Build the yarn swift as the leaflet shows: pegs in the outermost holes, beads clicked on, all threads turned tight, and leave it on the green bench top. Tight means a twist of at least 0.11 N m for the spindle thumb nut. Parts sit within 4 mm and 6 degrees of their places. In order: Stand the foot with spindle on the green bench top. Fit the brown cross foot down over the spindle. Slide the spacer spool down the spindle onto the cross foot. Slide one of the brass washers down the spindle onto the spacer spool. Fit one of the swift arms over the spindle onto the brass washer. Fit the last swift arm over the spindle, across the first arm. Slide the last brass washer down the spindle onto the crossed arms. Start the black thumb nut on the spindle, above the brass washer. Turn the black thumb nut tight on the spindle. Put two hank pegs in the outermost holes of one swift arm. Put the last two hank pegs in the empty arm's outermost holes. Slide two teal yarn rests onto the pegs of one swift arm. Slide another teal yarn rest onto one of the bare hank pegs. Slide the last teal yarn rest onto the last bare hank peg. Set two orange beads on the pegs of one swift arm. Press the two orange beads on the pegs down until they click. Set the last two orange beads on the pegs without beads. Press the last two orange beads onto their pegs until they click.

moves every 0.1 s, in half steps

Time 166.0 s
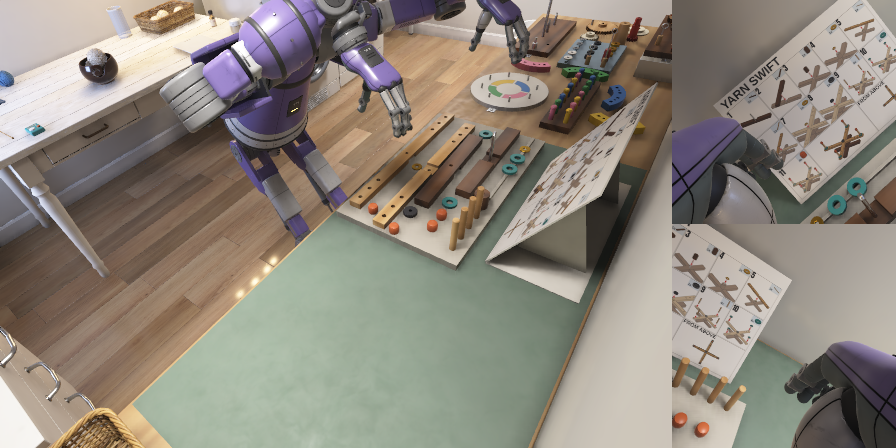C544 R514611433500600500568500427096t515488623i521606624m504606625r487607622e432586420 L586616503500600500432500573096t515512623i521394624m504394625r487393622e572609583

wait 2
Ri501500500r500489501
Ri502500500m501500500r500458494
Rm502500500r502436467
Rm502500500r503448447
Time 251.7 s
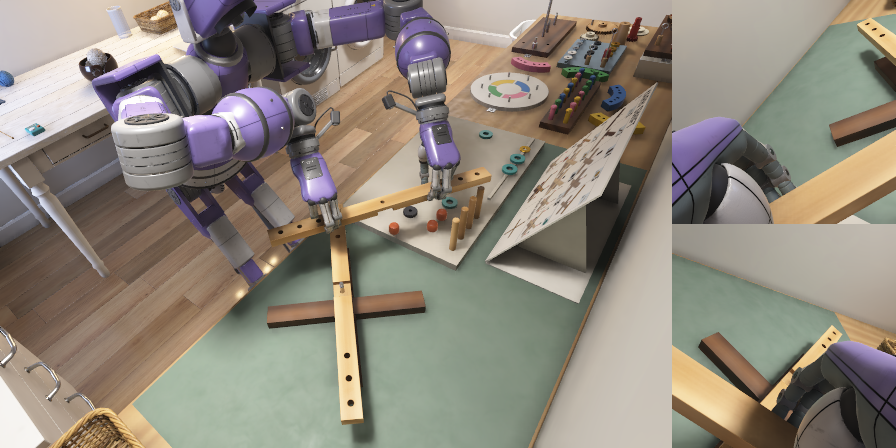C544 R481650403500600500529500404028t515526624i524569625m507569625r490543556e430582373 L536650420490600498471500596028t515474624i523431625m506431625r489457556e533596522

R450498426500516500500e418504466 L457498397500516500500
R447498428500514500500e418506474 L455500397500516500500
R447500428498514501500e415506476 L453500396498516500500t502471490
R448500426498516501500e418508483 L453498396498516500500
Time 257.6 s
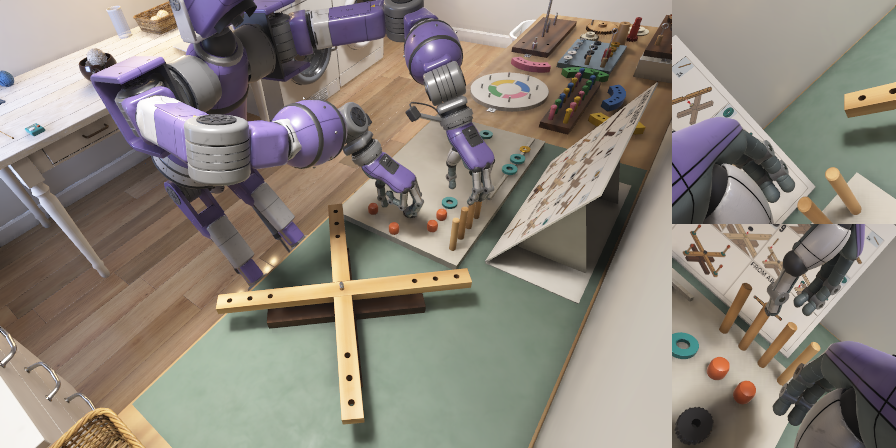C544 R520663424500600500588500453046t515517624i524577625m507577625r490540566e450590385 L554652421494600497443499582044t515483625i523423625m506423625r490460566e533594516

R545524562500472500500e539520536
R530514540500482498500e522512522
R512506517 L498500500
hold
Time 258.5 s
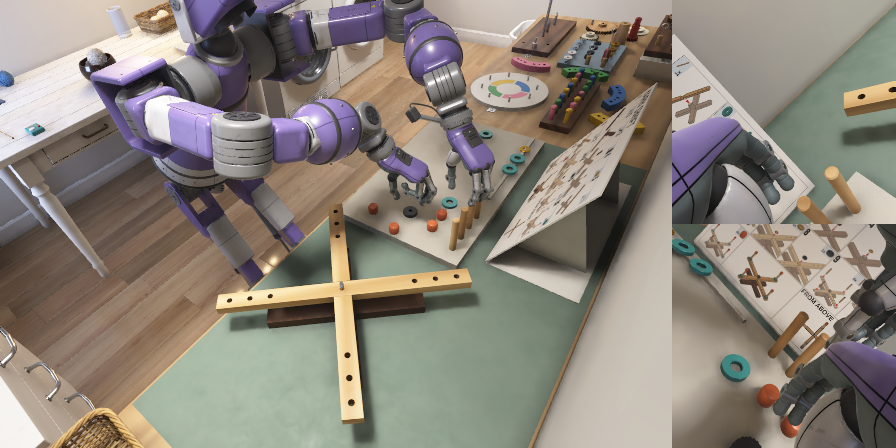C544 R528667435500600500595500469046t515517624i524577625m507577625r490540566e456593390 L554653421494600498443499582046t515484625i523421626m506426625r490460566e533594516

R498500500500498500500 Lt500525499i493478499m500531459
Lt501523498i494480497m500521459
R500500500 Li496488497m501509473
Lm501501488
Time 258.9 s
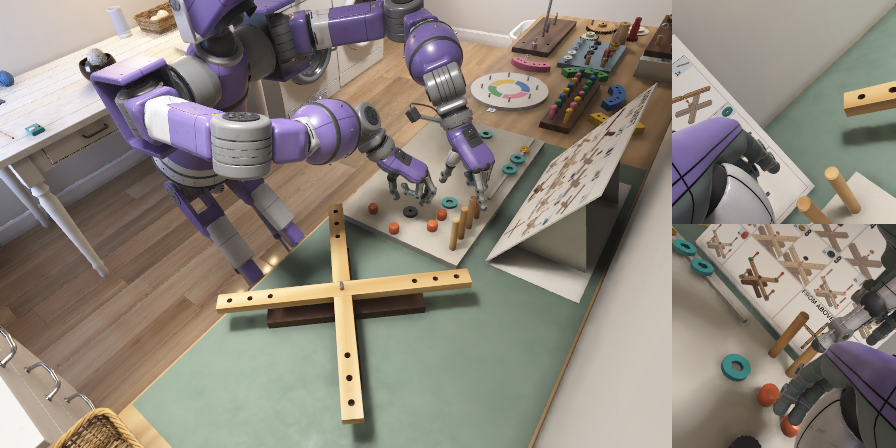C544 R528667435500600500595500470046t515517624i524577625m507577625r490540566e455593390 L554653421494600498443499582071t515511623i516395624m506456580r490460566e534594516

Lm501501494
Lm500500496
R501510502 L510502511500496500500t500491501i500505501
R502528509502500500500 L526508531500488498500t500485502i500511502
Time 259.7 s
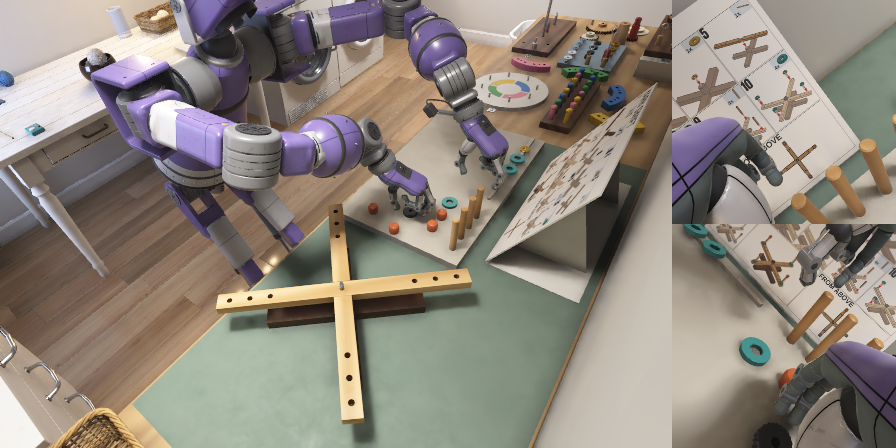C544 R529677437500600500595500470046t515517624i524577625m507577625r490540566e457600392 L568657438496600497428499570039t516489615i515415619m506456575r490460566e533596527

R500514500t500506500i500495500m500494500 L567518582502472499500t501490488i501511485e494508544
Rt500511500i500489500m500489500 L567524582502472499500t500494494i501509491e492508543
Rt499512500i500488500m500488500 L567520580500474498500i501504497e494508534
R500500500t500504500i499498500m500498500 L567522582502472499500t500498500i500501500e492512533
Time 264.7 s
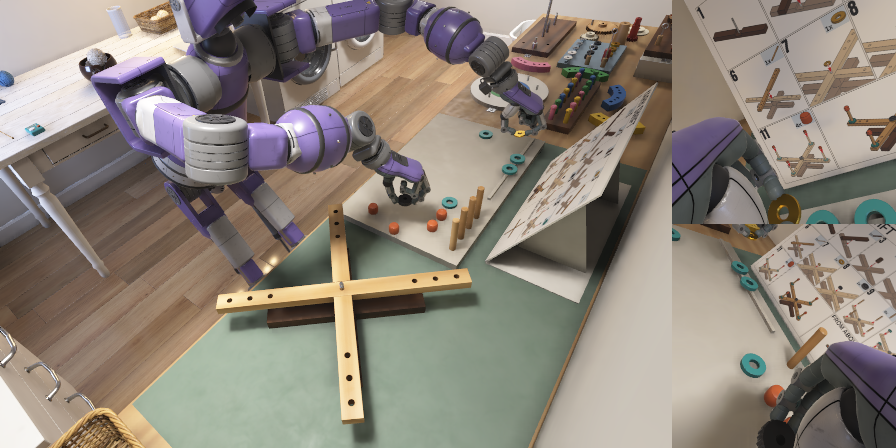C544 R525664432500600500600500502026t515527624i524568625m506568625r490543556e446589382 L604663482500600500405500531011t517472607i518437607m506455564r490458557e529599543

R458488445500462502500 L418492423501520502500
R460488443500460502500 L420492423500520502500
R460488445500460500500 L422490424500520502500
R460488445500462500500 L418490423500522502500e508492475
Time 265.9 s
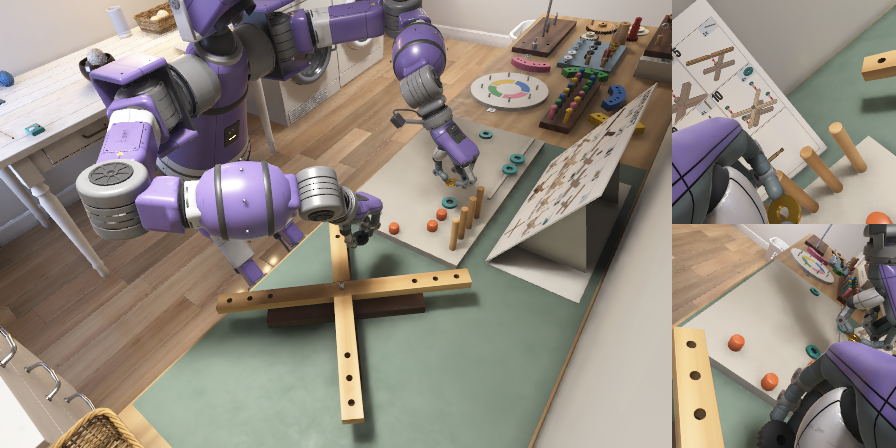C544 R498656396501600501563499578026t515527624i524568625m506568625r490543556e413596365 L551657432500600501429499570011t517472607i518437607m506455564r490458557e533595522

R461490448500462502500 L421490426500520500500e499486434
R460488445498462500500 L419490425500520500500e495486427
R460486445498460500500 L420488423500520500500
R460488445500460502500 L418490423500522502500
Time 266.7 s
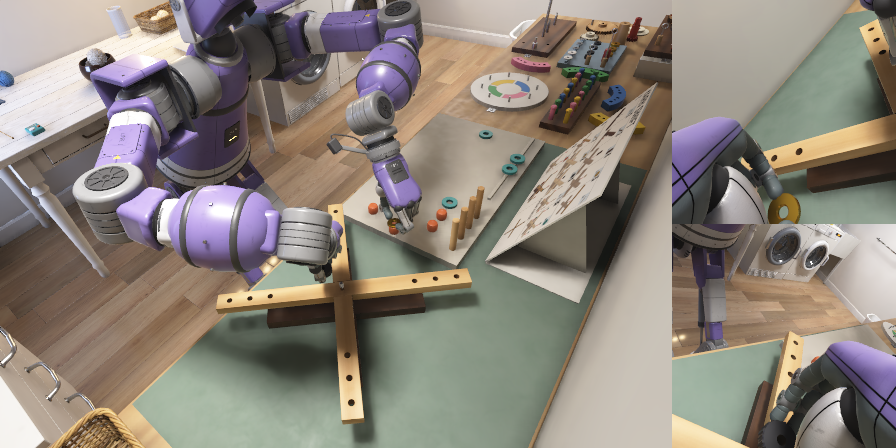C544 R480650372500600501509499600026t514527623i524568625m506568625r490543556e412597365 L516652399500600502453498588011t517471607i518436608m506455564r490458557e528592489

R459488447498460500500e514496501 L422492424500520500500
R460488445498460501500e516494504 L423490426500520500500
R462490446500462502500e519494505 L423490428500522502500
R462488446500462502500e517492506 L428494431498522501500
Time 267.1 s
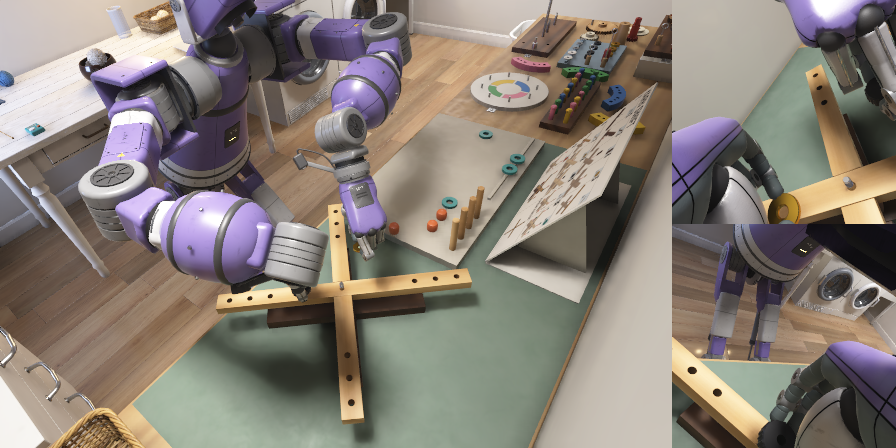C544 R472648361501600501480499598026t514527623i524568625m506568625r490543556e415596365 L499650382500600503467497594011t517471607i518436608m506455564r490458557e519592472

R462488446498462501500e515490506 L448514451498518500500
R463490448498464501500e517478506 L470530472500512500500
R469492458498468501500e515466508 L486522489
R477492466498476501500e515462508 L497510497
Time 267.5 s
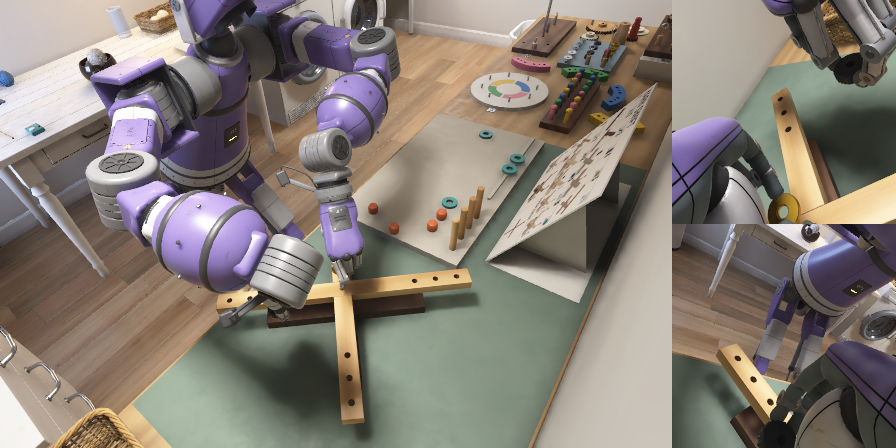C544 R463645348500600501452499588026t514527623i524568625m506568625r490543556e418592367 L489654373500600503479497598011t517471607i518436608m506455564r490458557e513595465

R486494480498486501500e511478507 L500500500498500500500
Rt503515496e501494502
hold
hold
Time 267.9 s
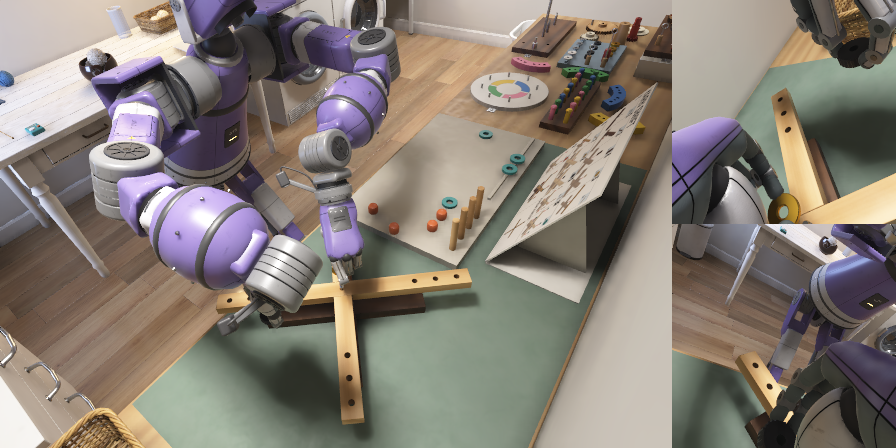C544 R461644346500600501446499584026t515527624i524568625m506568625r490543556e419589367 L489654373500600502479498598011t517471607i518436608m506455564r490458557e513596465

L502512499502500500500
L501522496506500501500
L501526496506500501500
L500524498504500501500
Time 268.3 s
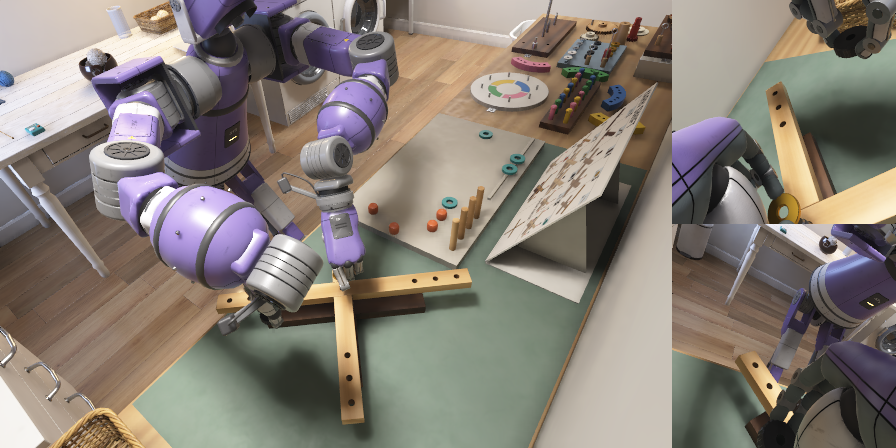C544 R461644346500600500447499585026t515527624i524568625m506568625r490543556e419589367 L489658372499600505479495598011t517471607i518436608m506455564r490458557e512598463

L500526500
L500528500502500500500
L500524498e498526500
L500520500e500528500
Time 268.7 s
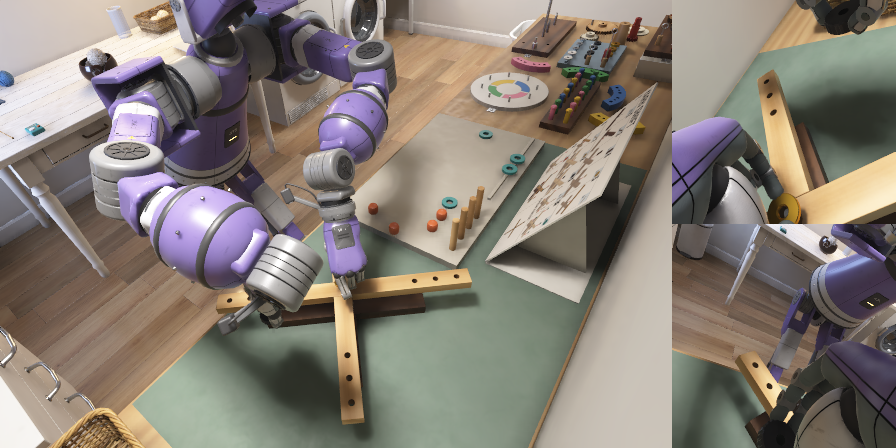C544 R461644346500600500447499585026t515527624i524568625m506568625r490543556e419589367 L489663372499600507479493598011t517471607i518436608m506455564r490458557e511602463

L500520500
L500520500
L500512500
hold
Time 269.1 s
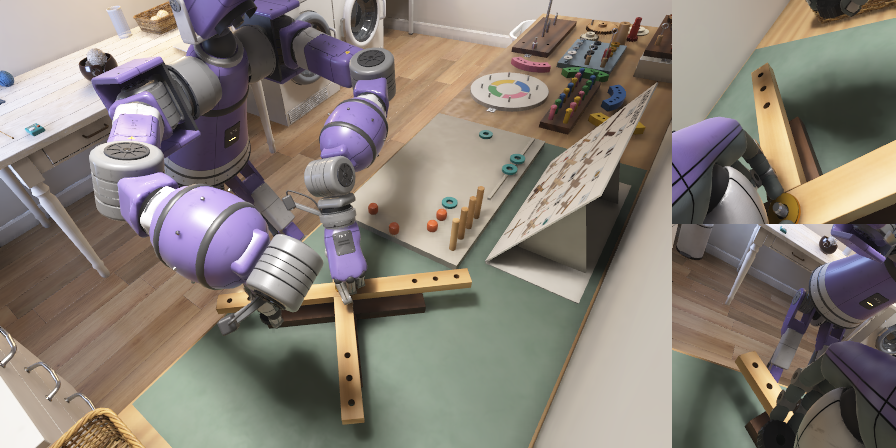C544 R461644346500600500447499585026t515527624i524568625m506568625r490543556e419589367 L489667372499600507479493598011t518471607i518436608m506455564r490458557e511605463

hold
Lt499498499i500503500
Lt500499500i500501500
Lt500501500i500499500
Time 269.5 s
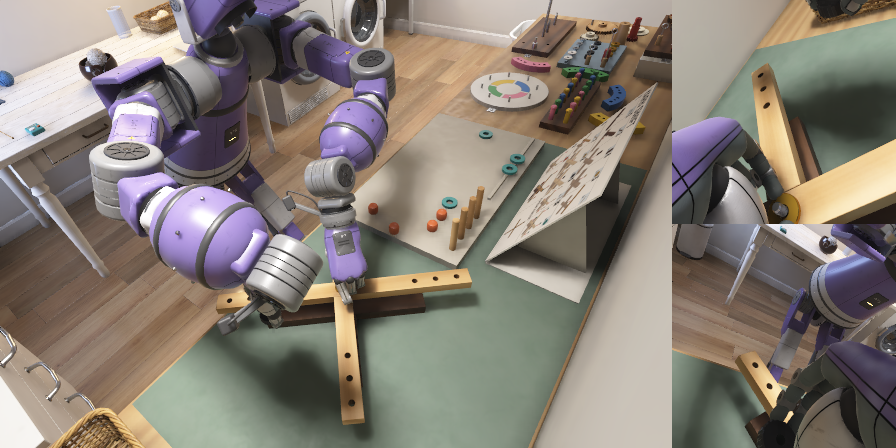C544 R461644346500600500447499585026t515527624i524568625m506568625r490543556e419589367 L489667372499600506479493598011t517471607i518436608m506455564r490458557e511605463

Lt500502500
Lt500502500i500498500
Lt500503500i500497500
Lt499506500i499493500m500500502r500500501
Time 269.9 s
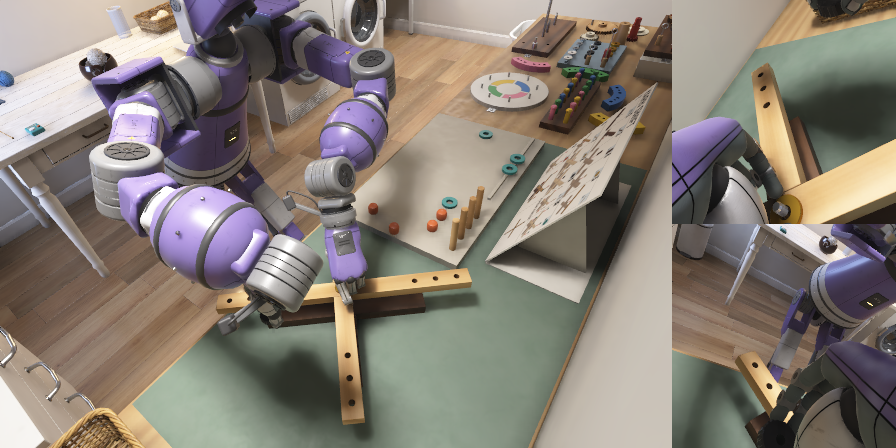C544 R461644346500600500447499585026t515527624i524568625m506568625r490543556e419589367 L489667372499600507479493598014t517474607i518434608m506455564r490458557e511605463

Lt499505500i499492500m500501505r500501505
Rt501515496m501492497 Li499493500m500500506r500502506
Lm500500506r500501505
L500498500i499497500m500500505r500501504
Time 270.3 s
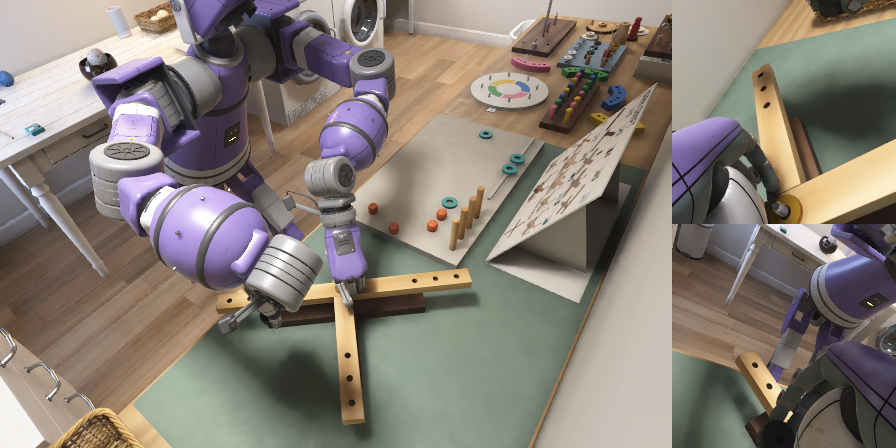C544 R461644346500600500447499585026t515527624i524568625m506568625r490543556e419589367 L489667372499600506479493598022t517479607i517427607m506456570r490459562e511605463

L500484500
L500468500i500501500r500500502
L501456504i500503500m500500501
L503456515500502502500
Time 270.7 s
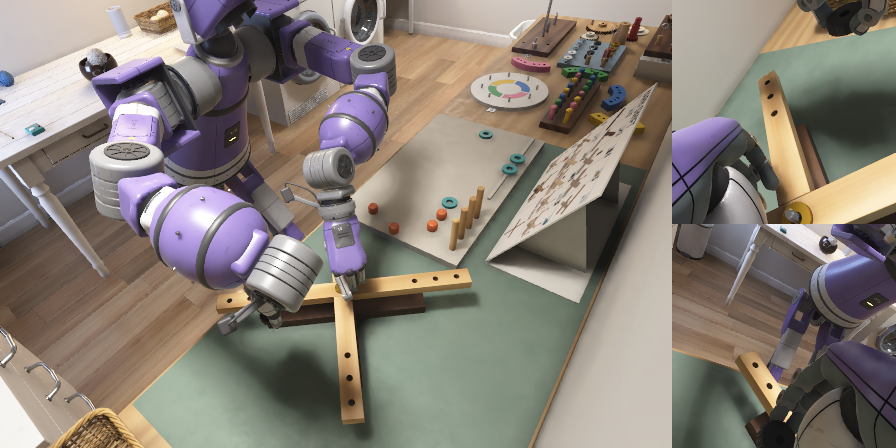C544 R461644346500600500447499585026t515527624i524568625m507568625r490543556e419589367 L489662372499600506479493598023t516479607i516425607m506456574r490460565e512602463

L511462540497504505500
L520470562494508509500e553484564
L520476562496508509500
L515484549498506508500
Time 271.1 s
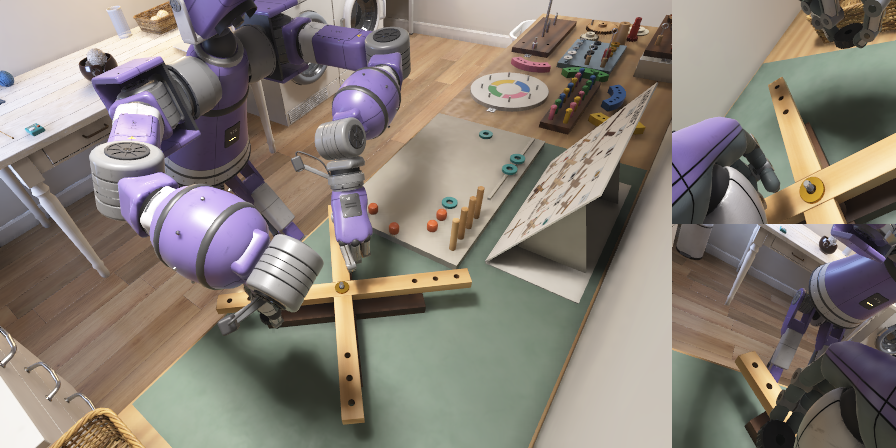C544 R461644346500600500447499585026t515527624i524568625m507568625r490543556e419589367 L492654383494600503484496599022t516479607i517428607m506456574r490460566e521599475

L508492527
hold
L500500500500500500500
hold
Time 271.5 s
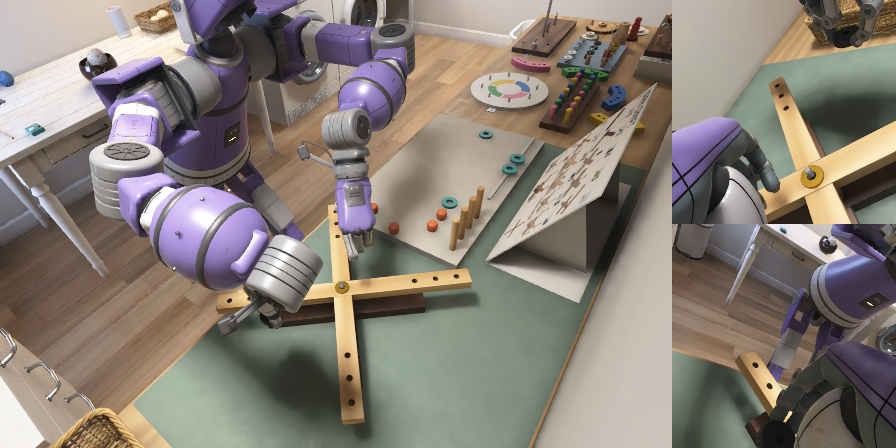C544 R461644346500600500447499585026t515527624i524568625m507568625r490543556e419589367 L493653387493600503485496599022t516479607i517428607m506456574r490460566e523599479

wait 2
Lt501501503i500497506m500500504
Lt502510513i501486515m499495523
Lt501522517i502475517m499472544
Lt500530513i504472510m500449545
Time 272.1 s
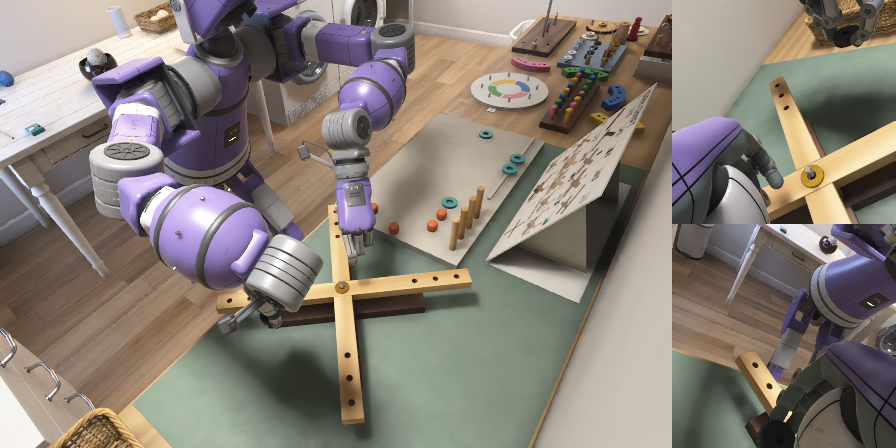C544 R461644346500600500447499585026t515527624i524568625m507568625r490543556e419589367 L493653387493600503485496599041t518488619i517413622m505452598r490460566e523599479

Lt499524504i505484503m501448528
Lt497512499i506492499m501462508
Lt498504498m501481500
Lt498502499
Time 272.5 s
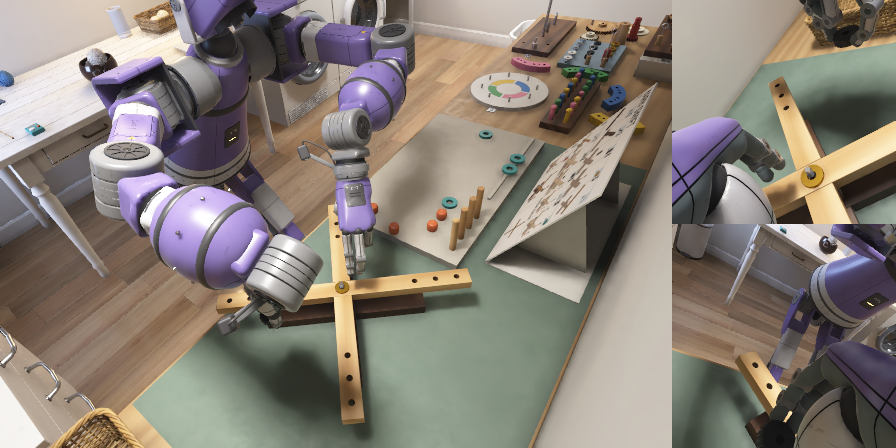C544 R461644346500600500447499585026t515527624i524568625m507568625r490543556e419589367 L493653387493600503485496599096t516511623i523395625m506397625r490460566e523599479

Li500499500
hold
hold
R520504519500496498500 L504508517500502502500t500494502i500502501m500502500
R542506541500492498500 L510518535499504504500t500487502i500507501m500508500
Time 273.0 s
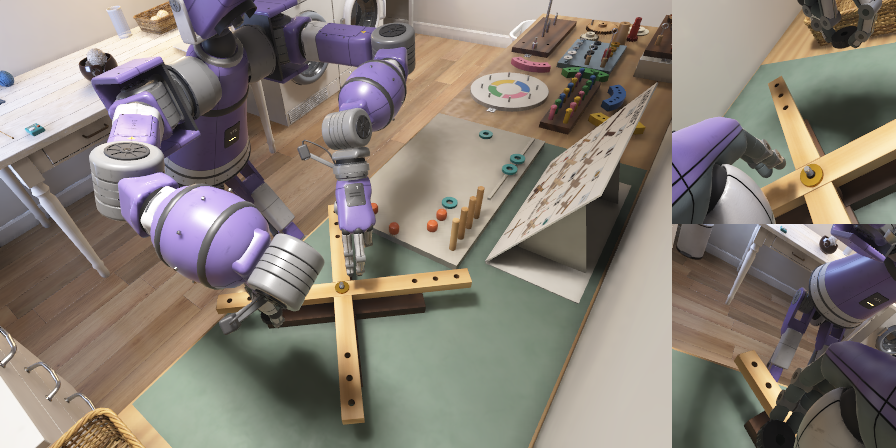C544 R462645347500600501446500584026t515527624i524568625m507568625r490543556e420589367 L493654388492600503486496599096t515512623i523396625m506394625r490460566e524599480

R562508560500488500500e540496512 L520530556496506507500t500483501i500512500m500512500
R574510571500486500500e553496521 L522536571496508509500i500512500m500512500
R580512577498486500500e559498526 L523542575496508509500t500491499i500510499m500512500
R577512574500486500500e562506531 L521546569496508509500t500490500i500511500m500512500
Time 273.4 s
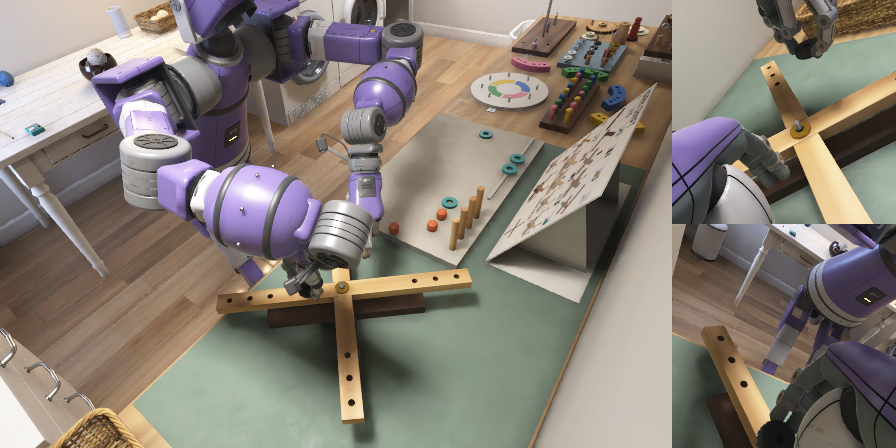C544 R477647362500600500438500578026t515527624i524568625m507568625r490543556e430589372 L497661402487599500491499600071t515494624i523410625m506408625r490460566e530605495

R565510563500488500500e559508530 L514546546498506508500t500486500i500513500m500512500
R547508546500492500500e542506524 L508538520499504506500t500486500i500513500m500512500
R525504523500496498500 L501522504t500489500i500512500m500512500
R509504506500498498500 Lt500491500i500512500m500512500
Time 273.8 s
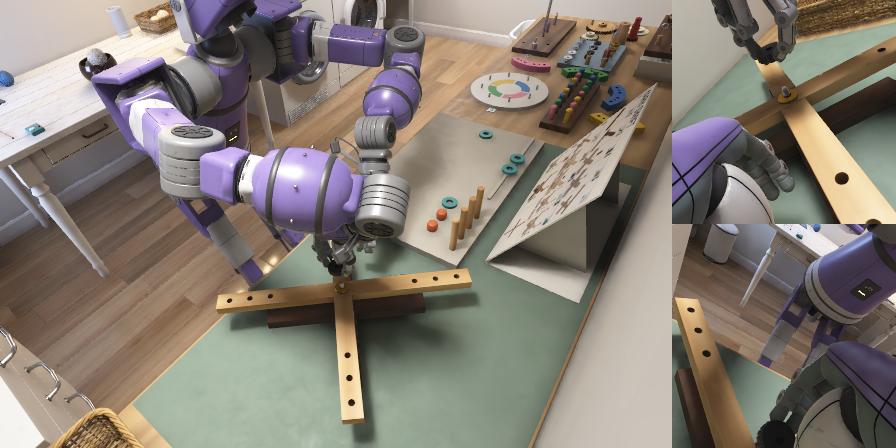C544 R488649372500600500433500574026t515527624i524568625m507568625r490543556e440590377 L499669408483598499494500600040t515479624i523425625m506423625r490460566e532610503

R500500500 Lt500492500i500511500m500512500
L500500500t500499500i500501500m500501500
Lt501494499i500503499m500503499r500500498
Lt500498500i500502500m500503500r500500501
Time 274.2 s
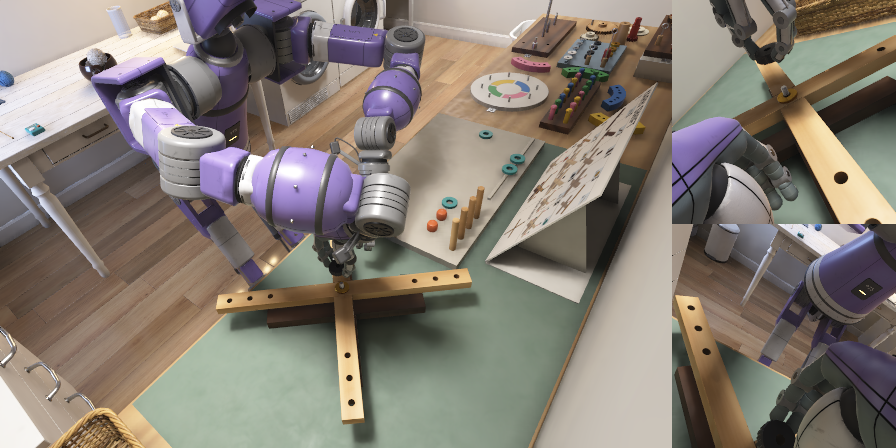C544 R488649372501600500432501574026t515527624i524568625m507568625r490543556e440590377 L499669408483598499494500600027t515474624i523432625m506431625r490460565e532610503

Lt500498500i500502500m500503500r500500501
Lt500496499i500503500m500503499r500500498
Lt500501500i500499500m500499500r499500500
R500508500 L498514500t500497500i500501500m500502500r500500499
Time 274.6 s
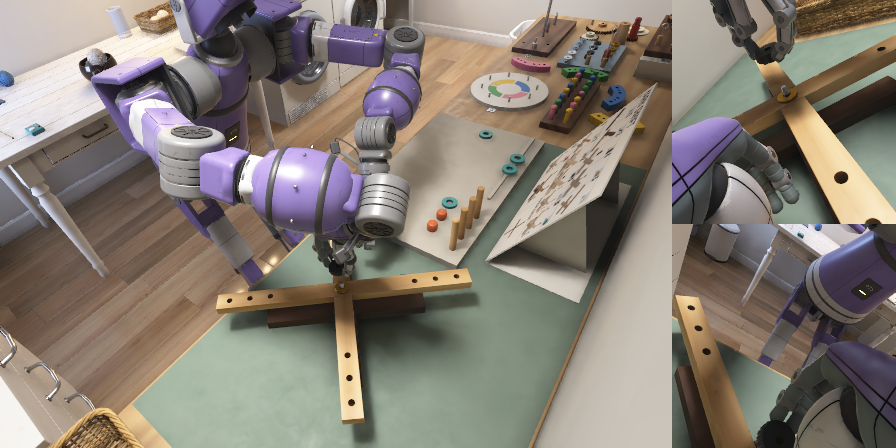C544 R488649372501600500432501574026t515527624i524568625m507568625r490543556e440590377 L499669408483598499494500600020t515470624i523435625m506434625r490460565e532610503

R502520500501500502500 L496532499t500502501m500499501r500500502
R502526500 L494546499500502500500t500499500
R502526500 L496552499t500501500m500501500
R502528500 L494544499m500501500e494520492
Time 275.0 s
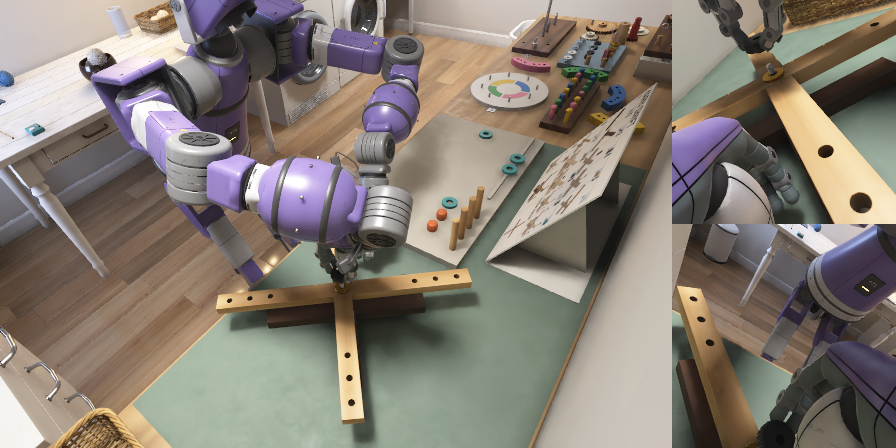C544 R488654372500600501432499574026t515527624i524568625m507568625r490543556e441593377 L498678408483598499495500600020t515470624i523436625m506434625r490460566e531616502

R500530500 L492530498e496512493
R500528500 L490518498
R500522500 L488510499
R500512500 L492502500
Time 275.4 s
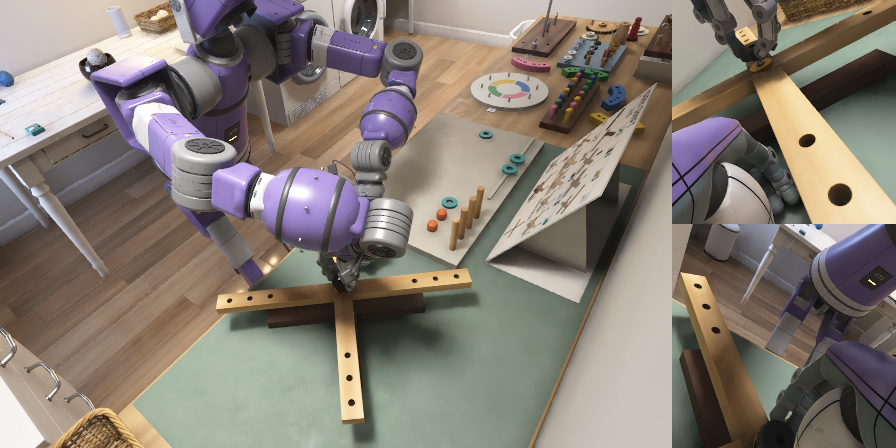C544 R488660372500600501432499574026t515527624i524568625m507568625r490543556e442596378 L496683407483598499495500600020t515471624i523436625m506435625r490460566e530618501

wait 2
Rt502515496m499492497
Rt503518496i498491498m499491497
R500502500500514500500t504529490i498485496m499486494r500500501
R500504500500532500500t505537484i497481493m499482492
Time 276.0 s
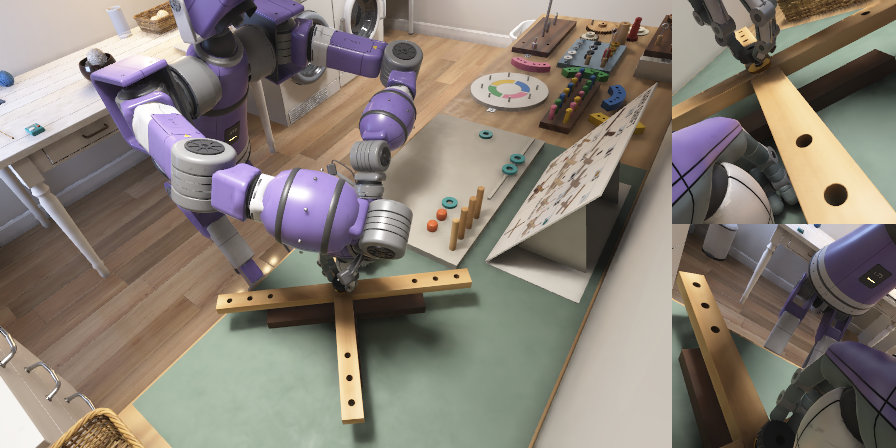C544 R488660372500600500435499576026t516527624i524568625m506567625r490543556e441597377 L496683408483598499495500600020t515471624i523436625m506435625r490460566e530618501

R500506500500562500500t505537484e462500477
R500504500500590500500t505538483i497480493m499481492r500500499
R500504500500606500500e412488456
R500504500502612499500t504536484i498481494m500483493
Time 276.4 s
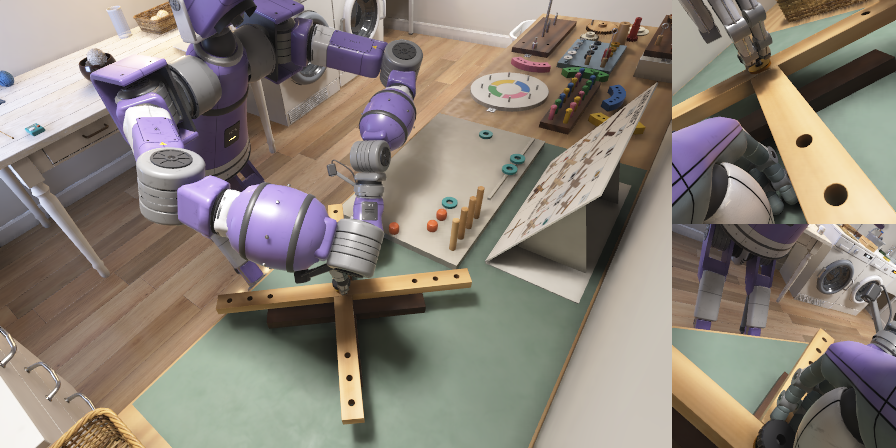C544 R488660372499600500490500599024t516527624i523567625m505566624r490543556e429595370 L496683408483598499495500600020t515471624i523436625m506435625r490460566e530618501

R500504500502612499500t503534486i498482494m501484494e389486463
R500504500500612498500t502532488i498483495m501486495
R500504502500608498500t502529489i498484495m500486495
R500504500500604498500t502528490i498485496m499487495
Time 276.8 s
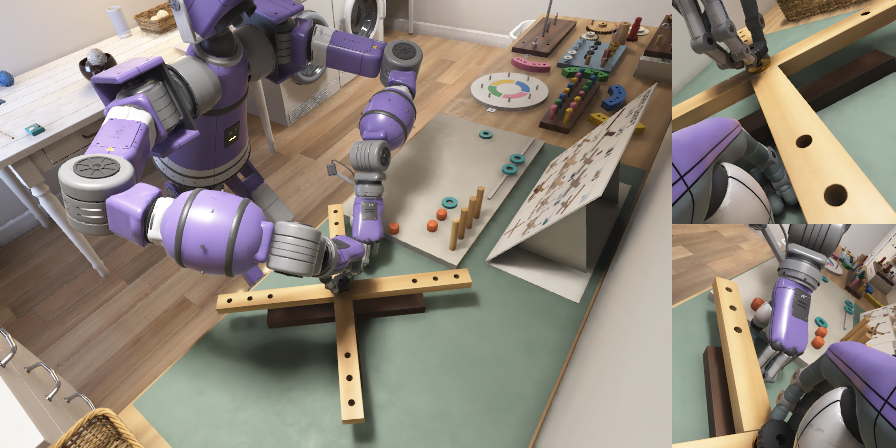C544 R488660372500600500559500581025t516527624i524567625m506567625r490543556e406592364 L496682408483598499495500600020t515471624i523436625m506435625r490460566e530618501

R502504500500590498500t502526491i498487496m499488495
R502504500500572498500t502524492m500489496
R502504500500558498500t502523493i498488497
R502504500500556498500
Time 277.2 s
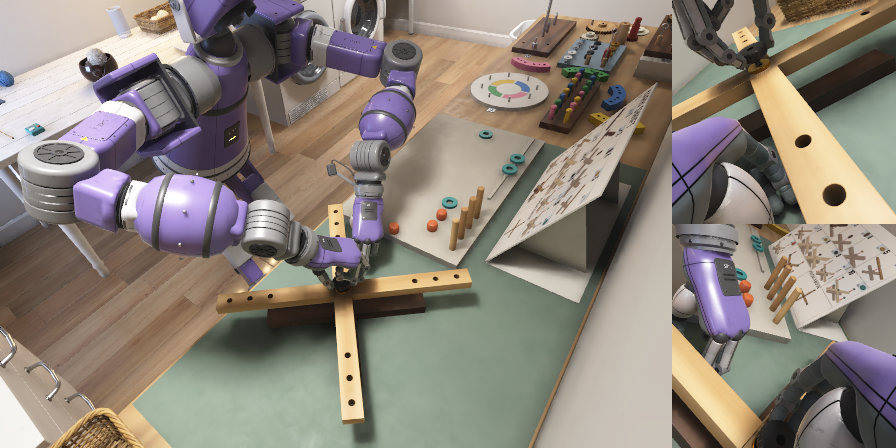C544 R488660372500600500596500528025t515526624i524567625m506567625r490543556e397584365 L496682408483598499495500600020t515471624i523436625m506435625r490460566e530618501

R500504500500552498500t502526492i498488497
R500504500500550500500t503527491e509456513
R500504502500548500500e501494502
R502504500500548500500e494524492
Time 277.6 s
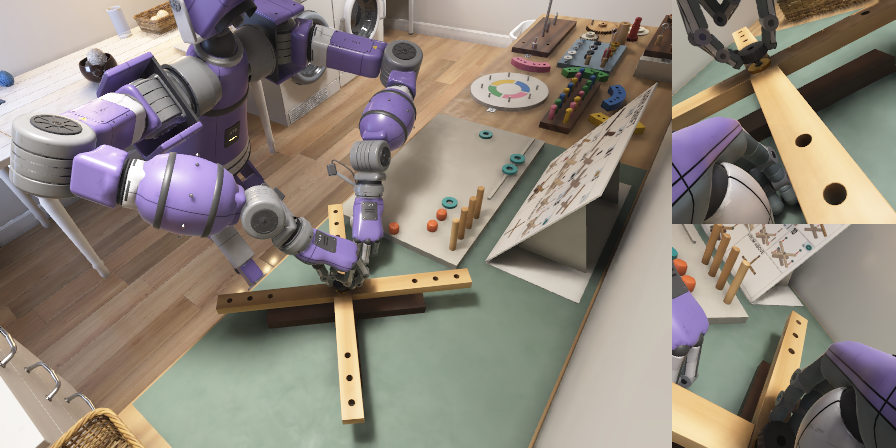C544 R488660372500600500600500495025t514526624i524566625m506567625r490543556e398577367 L496683408483598499495500600020t515471624i523436625m506435625r490460566e530618501

R502504500500552500500t505527490i498487496m500487495e495540488
R502506500500574500500e509552488
R502504499500596498500
R502504499499608498500t506528490i497487496m499487495
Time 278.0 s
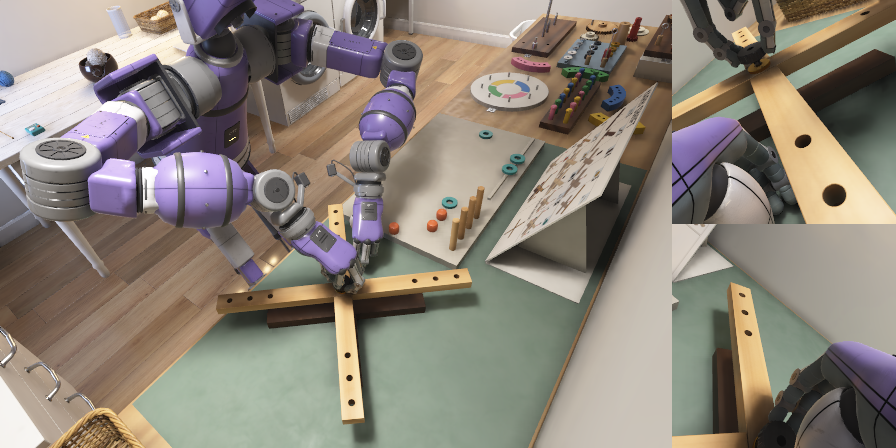C544 R488660372501600500581500441025t514526624i525566625m507567625r490543556e400585365 L496682408483598499495500600020t515471624i523436625m506435625r490460566e530618501

R502504500498612500500t506530490i497486496
R502504500498614500500t506531489m499486495e610500522
R502502499500614500500
R502502499500612502500t505529489m499487495e601502534
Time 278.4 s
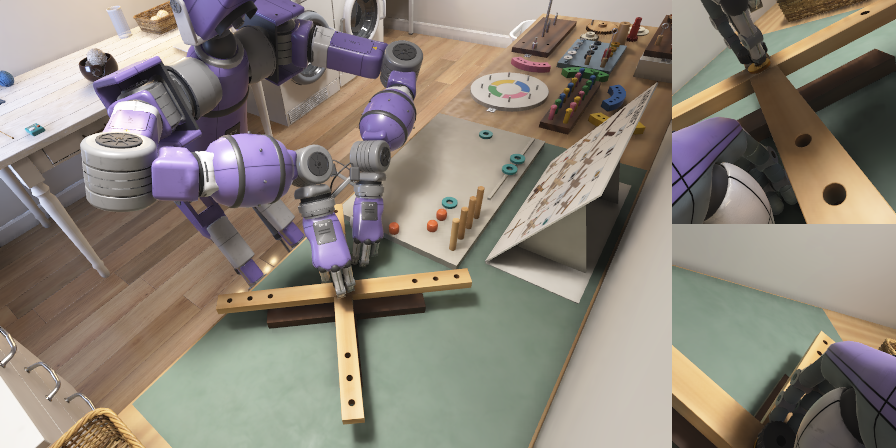C544 R488660372501600500521499402025t515526624i524566625m506567625r490543556e420586368 L496683408483598499495500600020t515471624i523436625m506435625r490460566e530618501

R502504499500612502500t505528490i498487495m500488495
R502502499498612501500t504527491i498487496m500489496e578518533
R500504498498614501500i498488496e570518535
R500504498500614502500e565502538
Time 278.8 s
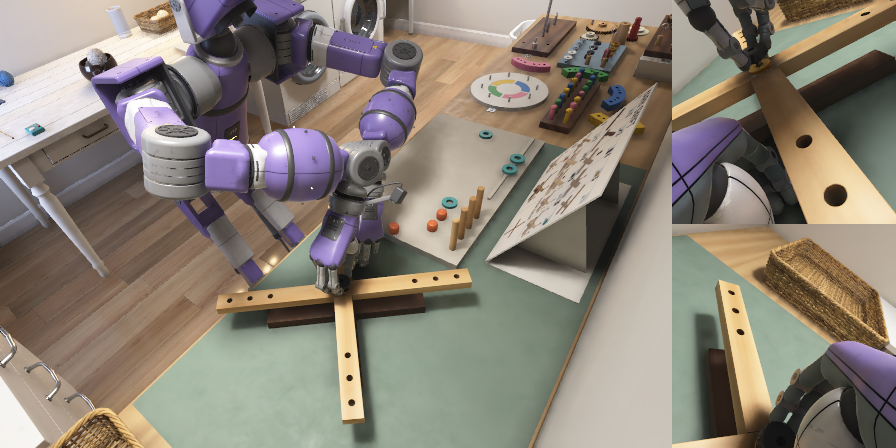C544 R488660372500600499434499424025t514526624i524566625m506567625r490543556e437588375 L496682408483598499495500600020t515471624i523436625m506435625r490460566e530618501

R500502498500608500500t505527491e553500535
R502502500498568500500
R500502500500528500500
R500502500500506500500
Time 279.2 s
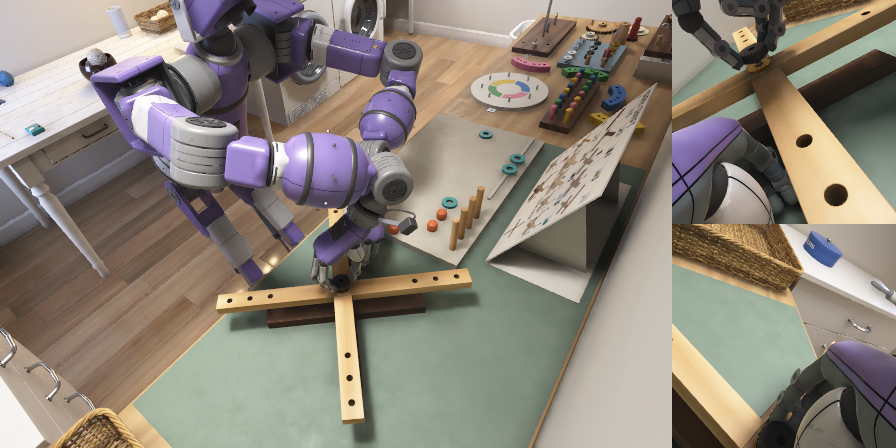C544 R488660372499600500405499468025t515526624i524567625m506567625r490543556e444589380 L496683408483598499495500600020t515471624i523436625m506435625r490460566e530618501

hold
Rt504522493i498489497m500490496
Rt501509498i499496499m500496499
Rt500499500i500501500m500501500
Rt500499500i500501500m500501500
Rt500498500i500502500m500502500
Rt500498500i500502500m500502500
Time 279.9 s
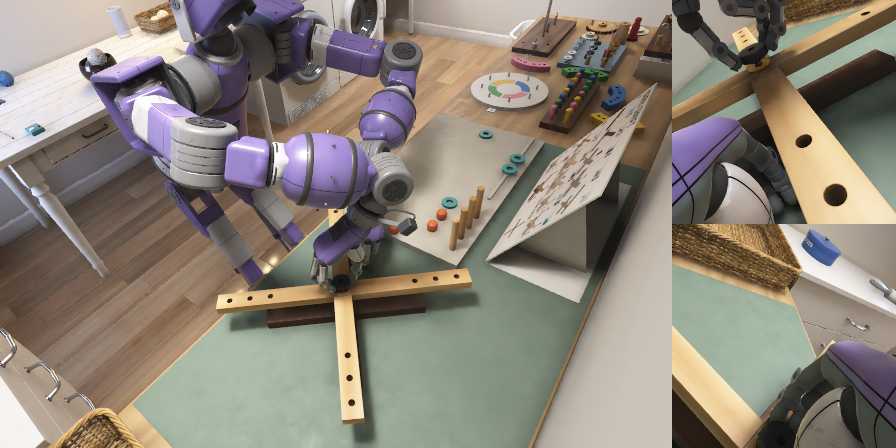C544 R488660372499600499405499468029t515524624i524568625m506569625r490543556e444589380 L496682408483598499495500600020t515471624i523436625m506435625r490460566e530618501

Rt500494500i500505500m500505500r500500501
Rt500492500i500509500m500510500r500499505
Ri500506500m500507500r500498507
Ri500504500r500497507
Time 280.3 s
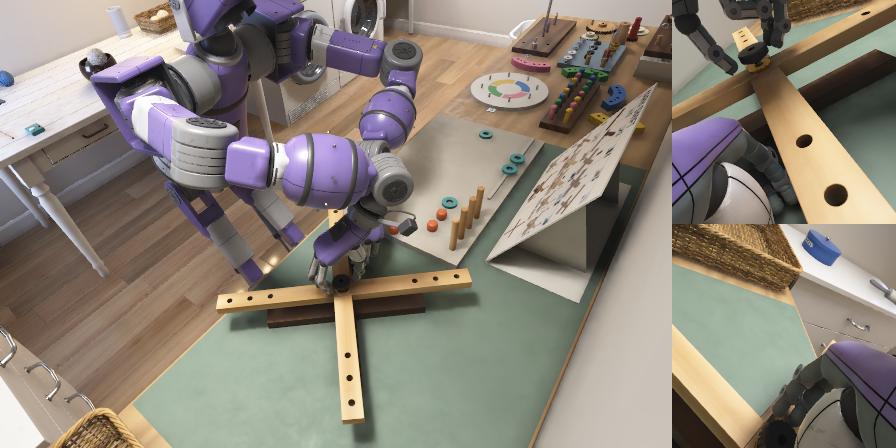C544 R488660372499600499405499468045t514517624i524576625m506577625r490542560e444589380 L496682408483598499495500600020t515471624i523436625m506435625r490460566e530618501

R500500500500498500500r500499505
R502498499500486500500t501500500r500500504
R503496497500468500500
R500496498500436500500
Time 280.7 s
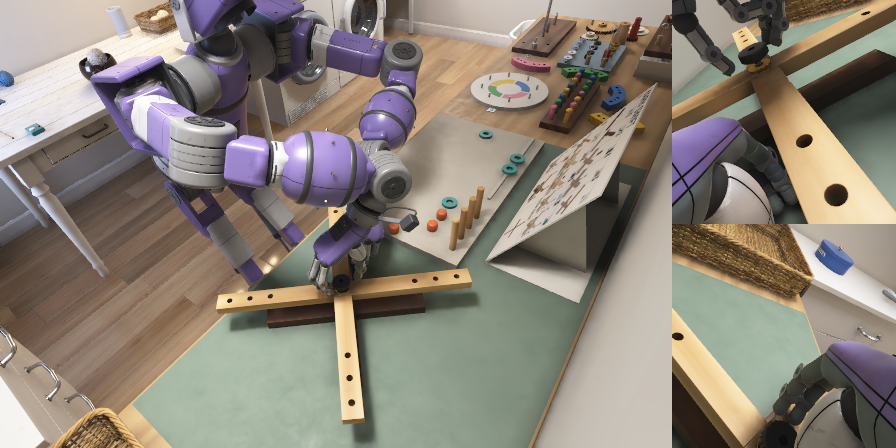C544 R489660372499600499410499457047t515516624i524577625m506578625r490540566e443588380 L496683408483598499495500600020t515471624i523436625m506435625r490460566e530618501

R500498500500406500500e463464483
R500500500500392500500
R500500500500388500500
R500500500500390500500e431472471
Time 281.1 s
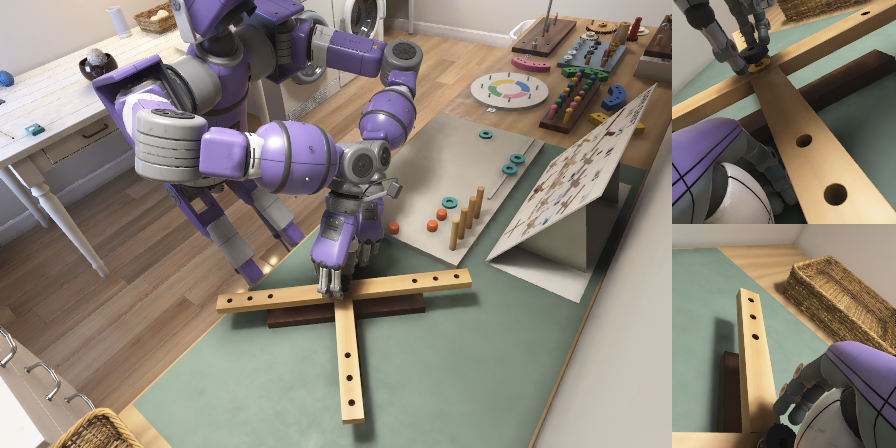C544 R489660372500600499464499407046t515516624i524577625m506578625r490541566e433581375 L496682408483598499495500600020t515471624i523436625m506435625r490460566e530618501

R498500501500388500500e414494463
R498500501500390500500
R500502500500388500500e392530462
R500500500500390500500
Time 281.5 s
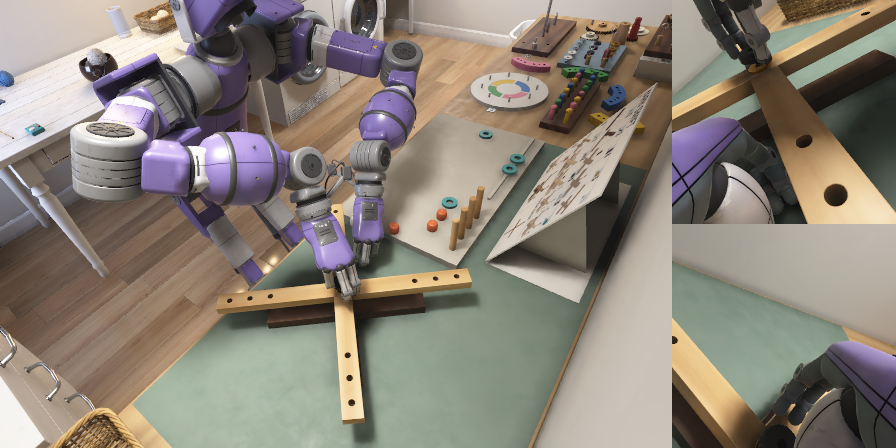C544 R489660372500600499546499411046t515516624i524577625m506578625r490541566e413582367 L496683408483598499495500600020t515471624i523436625m506435625r490460566e530618501

R499500498500392500500
R499500498500404500500
R499502498502414500500e449500498
R501500496502424500500
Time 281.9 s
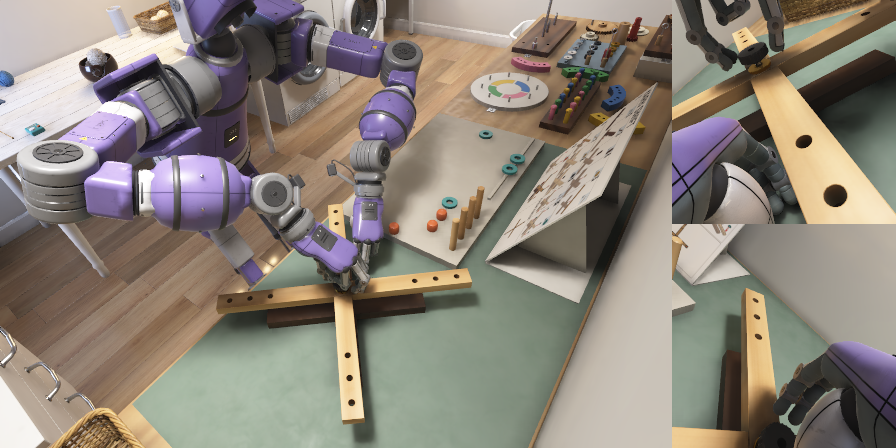C544 R488660373500600499594500465046t515516624i524577625m506578625r490541566e397585365 L496682408483598499495500600020t515471624i523436625m506435625r490460566e530618501

R501498496502430499500
R501500496500438498500e493522496
R501500496500440500500
R499502498500436502500
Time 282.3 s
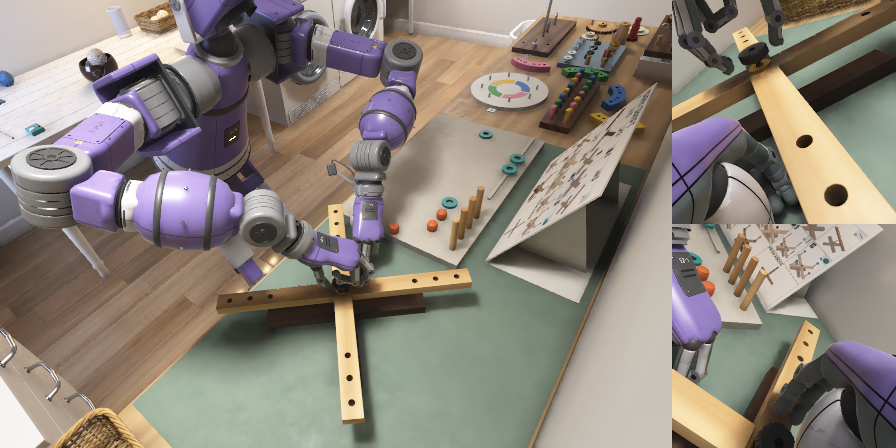C544 R489660372500600500599500513046t515516624i524577625m506578625r490541566e395588364 L496682408483598499495500600020t515471624i523436625m506435625r490460566e530618501

R500500500500430500500
R500500500500424500500
R501500502500416500500
R501500502500402500500e575530503
